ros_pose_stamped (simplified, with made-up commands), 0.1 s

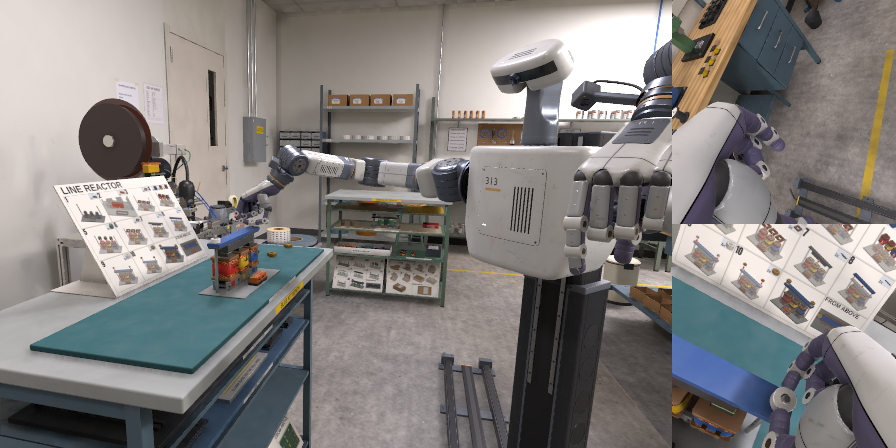R 522 -544 1002, 14 16 -98, 74 -68 0, 9, tips 17 29 106, 18 61 108, 6 45 64, -10 42 58, -22 41 52. L 470 370 1124, 0 0 -100, -100 0 0, 45, tips 15 -6 124, 15 -88 126, 7 -44 74, -10 -40 66, -21 -39 60. Base. Camera 905 588 1223, -50 -85 -18, -87 50 2
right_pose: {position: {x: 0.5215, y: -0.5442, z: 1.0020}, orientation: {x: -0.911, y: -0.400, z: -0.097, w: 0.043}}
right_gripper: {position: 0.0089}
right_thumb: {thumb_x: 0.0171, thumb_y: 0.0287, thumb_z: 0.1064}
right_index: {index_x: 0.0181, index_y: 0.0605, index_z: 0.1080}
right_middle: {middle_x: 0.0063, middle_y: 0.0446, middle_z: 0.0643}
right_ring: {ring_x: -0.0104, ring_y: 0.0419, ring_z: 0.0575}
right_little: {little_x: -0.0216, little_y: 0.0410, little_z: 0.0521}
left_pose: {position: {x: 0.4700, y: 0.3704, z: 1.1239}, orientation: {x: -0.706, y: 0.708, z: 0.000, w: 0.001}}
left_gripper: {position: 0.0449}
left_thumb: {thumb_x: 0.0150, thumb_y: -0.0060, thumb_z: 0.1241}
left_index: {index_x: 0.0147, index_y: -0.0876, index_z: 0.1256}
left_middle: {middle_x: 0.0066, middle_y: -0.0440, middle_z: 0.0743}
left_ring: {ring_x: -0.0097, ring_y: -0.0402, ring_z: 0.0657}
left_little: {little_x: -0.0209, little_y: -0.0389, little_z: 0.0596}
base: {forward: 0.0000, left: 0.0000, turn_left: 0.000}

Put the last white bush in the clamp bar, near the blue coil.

right_pose: {position: {x: 0.5204, y: -0.5445, z: 0.9965}, orientation: {x: -0.911, y: -0.400, z: -0.097, w: 0.043}}
right_gripper: {position: 0.0000}
right_thumb: {thumb_x: 0.0171, thumb_y: 0.0305, thumb_z: 0.1050}
right_index: {index_x: 0.0185, index_y: 0.0562, index_z: 0.1062}
right_middle: {middle_x: 0.0063, middle_y: 0.0441, middle_z: 0.0647}
right_ring: {ring_x: -0.0106, ring_y: 0.0421, ring_z: 0.0573}
right_little: {little_x: -0.0211, little_y: 0.0405, little_z: 0.0526}
left_pose: {position: {x: 0.4699, y: 0.3703, z: 1.1240}, orientation: {x: -0.706, y: 0.708, z: 0.000, w: 0.001}}
left_thumb: {thumb_x: 0.0151, thumb_y: -0.0058, thumb_z: 0.1242}
left_index: {index_x: 0.0148, index_y: -0.0883, index_z: 0.1255}
left_middle: {middle_x: 0.0067, middle_y: -0.0440, middle_z: 0.0740}
left_ring: {ring_x: -0.0097, ring_y: -0.0402, ring_z: 0.0658}
left_little: {little_x: -0.0207, little_y: -0.0389, little_z: 0.0594}
base: {forward: 0.0001, left: 0.0002, turn_left: 0.000}
